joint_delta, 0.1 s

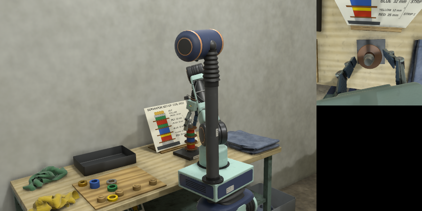R joints 29 42 -20 75 28 60 -69, 537 -377 1055, 23 5 -97, 21 -98 0, 97. Torso joints 423. Base. Camera -942 1148 1674, 74 -63 -22, -66 -75 -5

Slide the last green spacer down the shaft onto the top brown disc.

R497496499480494521509500 B500500500
